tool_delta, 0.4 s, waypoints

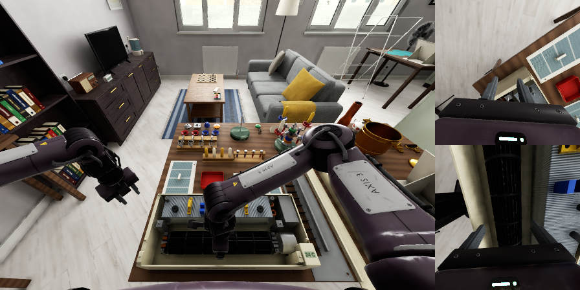R 10 636 136, 0 100 0, -1 0 100, 100. L -338 545 259, 0 100 0, 64 0 77, 42. Base. Head 0 45. Camera 758, 0 71 70, 100 0 0

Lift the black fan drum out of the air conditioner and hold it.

R499501524 L500500500 B500500500
